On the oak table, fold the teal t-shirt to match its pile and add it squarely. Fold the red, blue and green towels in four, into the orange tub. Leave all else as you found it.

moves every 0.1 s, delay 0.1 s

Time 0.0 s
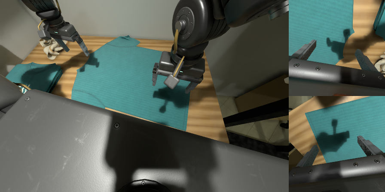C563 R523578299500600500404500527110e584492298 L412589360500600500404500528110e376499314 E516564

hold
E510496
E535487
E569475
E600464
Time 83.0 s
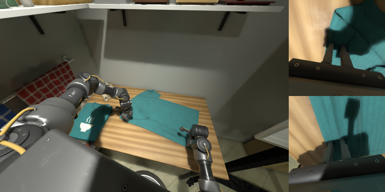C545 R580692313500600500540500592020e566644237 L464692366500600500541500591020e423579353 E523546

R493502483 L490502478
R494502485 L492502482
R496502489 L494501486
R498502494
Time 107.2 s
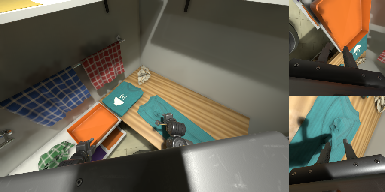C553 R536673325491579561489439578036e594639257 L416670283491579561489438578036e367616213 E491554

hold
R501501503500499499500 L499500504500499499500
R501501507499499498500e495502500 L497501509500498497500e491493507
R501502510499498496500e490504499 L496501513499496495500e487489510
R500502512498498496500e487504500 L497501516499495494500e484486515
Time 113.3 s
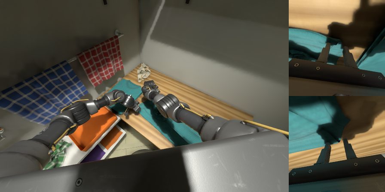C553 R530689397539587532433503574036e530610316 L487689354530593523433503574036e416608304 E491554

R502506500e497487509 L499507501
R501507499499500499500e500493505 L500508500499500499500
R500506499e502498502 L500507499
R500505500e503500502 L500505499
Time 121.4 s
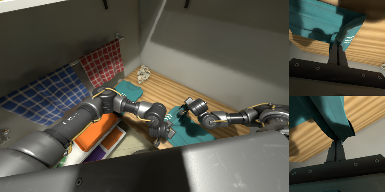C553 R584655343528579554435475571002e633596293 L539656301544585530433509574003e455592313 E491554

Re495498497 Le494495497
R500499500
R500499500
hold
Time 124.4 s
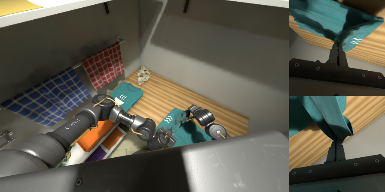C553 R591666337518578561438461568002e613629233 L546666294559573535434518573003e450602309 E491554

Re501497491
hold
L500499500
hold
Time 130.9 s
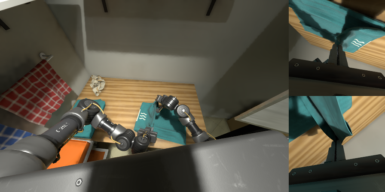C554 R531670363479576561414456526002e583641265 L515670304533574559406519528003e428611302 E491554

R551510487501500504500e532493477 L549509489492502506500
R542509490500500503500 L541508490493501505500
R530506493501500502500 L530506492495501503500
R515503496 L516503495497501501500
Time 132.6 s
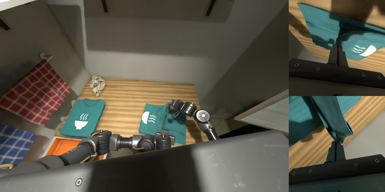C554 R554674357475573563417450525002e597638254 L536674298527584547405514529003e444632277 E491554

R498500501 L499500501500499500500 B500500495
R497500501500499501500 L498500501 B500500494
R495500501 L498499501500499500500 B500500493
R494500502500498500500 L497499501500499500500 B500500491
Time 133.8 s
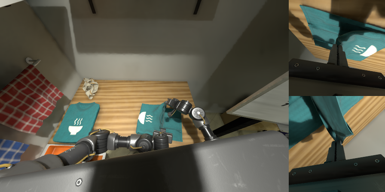C553 R546674360471573562416450520002e593640259 L532674300524584549404514523003e441632278 E491554

R484500505500497501500 L491500503500497500500 B500500483
R482499505500496501500 L490500503500496500500 B500500482
R482500505500496500500 L490500504500496500500 B500500481
R481500505500496500500 L489500504500496500500 B500500480
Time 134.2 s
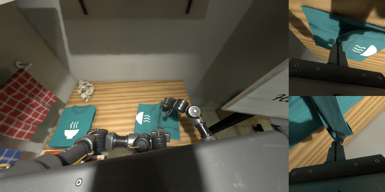C553 R539674362468573560415450516002e590640262 L528674301522584550403514519003e439632279 E491554

R480499504500496500500 L488500503500496500500 B500500479
R478499504500496500500 L488500503500496500500 B500500479
R477499505500495500500 L487500503500495500500 B500500478
R477500504500495500500 L487500504500495500500 B500500478
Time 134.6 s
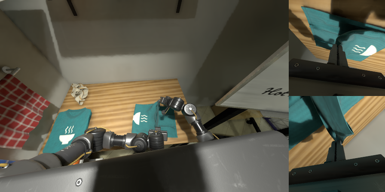C553 R531674364465573558414450511002e585641267 L524674303519584551402514513003e436631280 E491554

R476500504500495500500 L486500504500495501500 B500500477
R476500503500495500500 L486500503500495501500 B500500477
R475499504500495500500 L486500502500495500500 B500500476
R474500503500495501500 L485500502500495500500 B500500477
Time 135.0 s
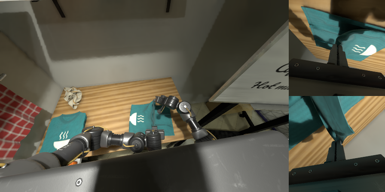C554 R521674366461573556413450505002e581641271 L518674304515584552401514506003e433630282 E491554

R473500502500495500500 L485500503500495500500 B500500476
R474500502500495500500 L485500503500495500500 B500500476
R474499501500495500500 L485500502500495500500 B500500475
R474499501500495500500 L484500501500495500500 B500500475
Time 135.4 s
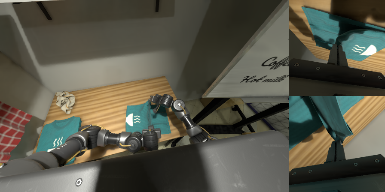C553 R511674367457573553413450499002e575641276 L512674306511584553401514499003e429629283 E491554

R472500500500494500500 L484499501500494500500 B500500475
R473500500500494500500e488497512 L484499501500494500500 B500500476
R472500499500494501500e488497512 L484500501500494500500 B500500475
R472499499500495501500 L484501500500495500500 B500500475
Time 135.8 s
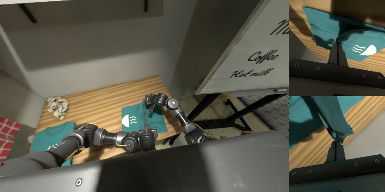C553 R500674368453574549414450492002e569640280 L506674306507584554401514491003e425628284 E491554

R473500498500495500500 L485500500500495500500 B500500476
R473499498500495500500 L484499500500494500500 B500500476
R473500497500495500500 L484500500500494501500 B500500476
R473500497500495500500 L484500499500495501500 B500500477
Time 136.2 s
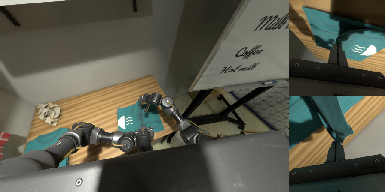C553 R489674367450573546414450486002e564639284 L499674306503584554402514484003e421626286 E491554

R473500497500494500500 L485500499500495500500 B500500477
R474499496500494500500 L485500499500495500500 B500500477
R475499495500495500500 L485500499500495500500 B500500478
R476499495500495500500 L486500498500495500500 B500500479
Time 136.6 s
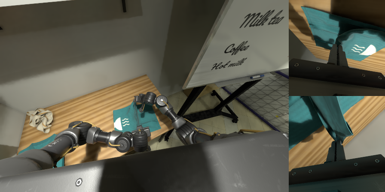C554 R478674366446573542416450479002e557637287 L493674306499584554404514477003e417625286 E491554

R476500495500495501500 L486500498500495500500 B500500479
R477500495500495501500 L487500498500495500500 B500500480
R477500495500496500500 L487500498500495500500 B500500481
R478499494500496500500 L487500497500495500500 B500500482
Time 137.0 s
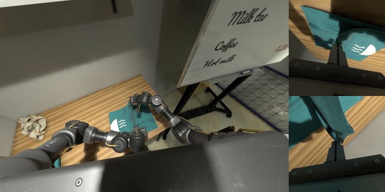C553 R469674364443573538418450474002e552636289 L488674305495584554406514470003e414624287 E491554

R479500494500496500500 L487500497500496500500 B500500482
R480499494500496500500 L488500497500496500500 B500500483
R481500494500496500500 L489499498500496500500 B500500484
R482500494500496500500 L490500498500496501500 B500500485
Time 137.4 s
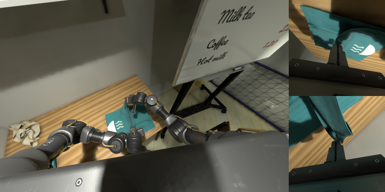C553 R460674362442573535419450469002e547634291 L482674304492584554408514465003e411623287 E491554

R483500494499496500500 L490500497500496500500 B500500486
R484499495500497500500 L491500497500497500500 B500500487
R485499495500497500500 L491500497500497500500 B500500488
R486499494500497500500 L492500497500497500500 B500500489
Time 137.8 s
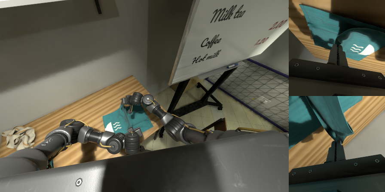C554 R453674360440574531421450465002e542632292 L478674303489584553410514460003e408622287 E491554

R488500494500497500500 L492500497500497500500 B500500491
R489500495500497501500 L493500498 B500500492
R490500496 L494500498500498500500 B500500492
R491500497500498500500e496496504 L495500498500498500500 B500500493
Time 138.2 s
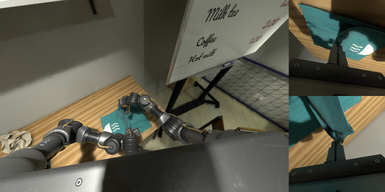C553 R448674358439573529422450462002e539631293 L475674303488584553411514457003e406621287 E491554

R492499497e497496504 L496499498500498500500 B500500495
R493499497500498500500 L496499499 B500500497
R495500497 L497500499500499500500 B500500497
R496500498 L497500499
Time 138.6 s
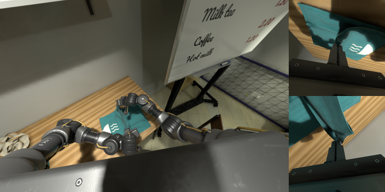C554 R444674356438573528423450460002e537630294 L473674302486584553412514455003e405621287 E491554

R497500498 L498500499500499500500
R497500498500499500500
L499500499
hold
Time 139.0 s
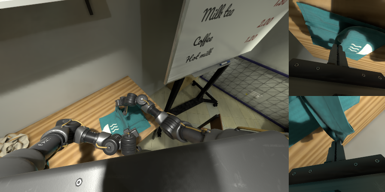C553 R443674356438573527424450459002e536630294 L472674302486584552413514454003e405621287 E491554

hold
hold
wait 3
R509503504499500501500 L509503504498500502500
R518506508499500503500 L518506508495500504500
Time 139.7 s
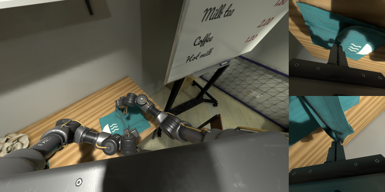C553 R443674356438573527424450459002e536630294 L472674301486584552413514454003e405621287 E491554

R527510513498501504500 L527510511493501505500
R532512515497501505500 L531512513492501506500
R533513516497501506500 L532514514491501507500
R532514516497500505500 L530514514491500507500
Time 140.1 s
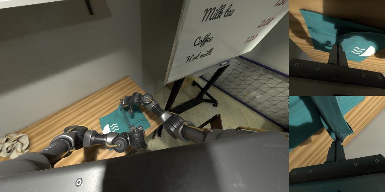C553 R452678360434571525426446461002e542631295 L481678306480587545412504453003e415629281 E491554

R529517516497500505500 L529516514493500505500
R527518516496499505500 L528518514495500502500
R526520515496499504500 L526519514496500501500
R525520514496499504500 L524520514497501501500
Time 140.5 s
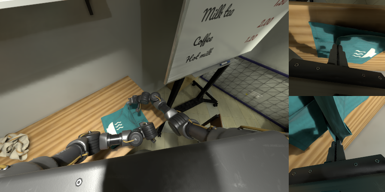C553 R464684366429567522430439463002e548630299 L493685311474590535412493453003e432634275 E491554

R521518512496499504500 L520517512498501501500
R516515509497499503500 L515513509498500500500
R508508505 L509507505
L503503501
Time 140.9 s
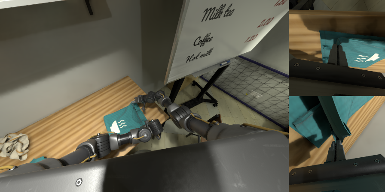C554 R472692371425564518434433465002e550624307 L501692316472591532412489454003e443634273 E491554

hold
R500499500
hold
hold
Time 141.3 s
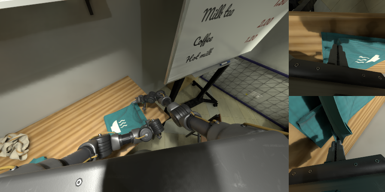C553 R473692371425564517434433465002e550624308 L502692316473591531412489454003e445635273 E491554

hold
R500500500 L501500501
hold
hold
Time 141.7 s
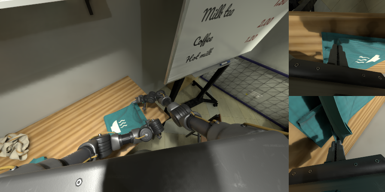C554 R473692371425564517434433465002e550624308 L502692316473591531412489454003e445635273 E491554

R500500501
hold
R500500500
hold
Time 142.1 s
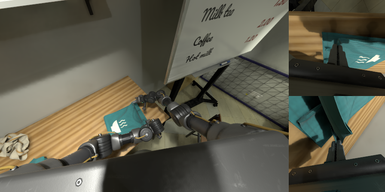C554 R473693372425564517434433465002e550623308 L502692316473591531412489454003e445634273 E491554

hold
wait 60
R501502501500500501500 L501502500501500499500
R502505501499500502500 L502505500501500498500
R503507502499500503500 L503508500502500496500
